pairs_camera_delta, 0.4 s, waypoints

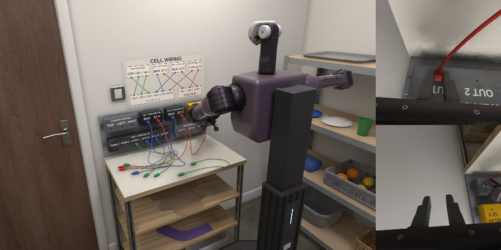R 448 -84 1791, -49 40 78, -76 25 -60, 26. L 103 25 1881, -31 49 81, -88 18 -44, 14. Base. Camera 792, -2 -93 -36

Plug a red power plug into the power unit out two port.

R: position x=+0 y=+0 z=+0 rotation rx=+0.0 ry=+0.3 rz=-0.1 | L: position x=+0 y=+1 z=+0 rotation rx=+0.0 ry=+0.7 rz=+0.2 grip=+12 | base forward=+0 left=+0 turn_left=+0.0
